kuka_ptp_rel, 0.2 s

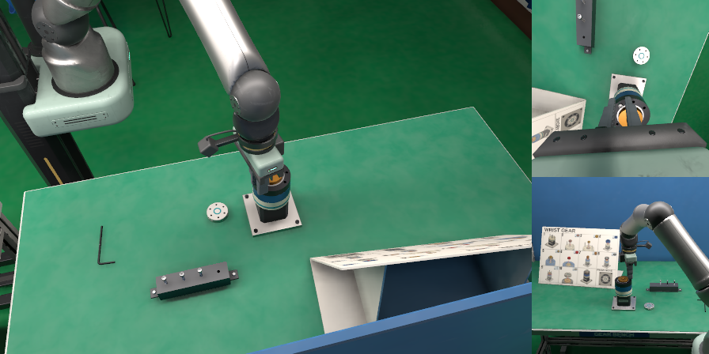R joints 32 41 -31 88 24 57 96, 385 -462 146, 0 0 -100, -23 97 0, 17. Torso joints 522. Camera 291 -962 827, 13 60 -79, 97 -23 -2

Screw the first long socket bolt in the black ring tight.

PTP_REL {A1 3.09, A2 -0.74, A3 4.60, A4 -0.54, A5 -3.57, A6 -0.61, A7 -17.29}
GRIP(21.6)
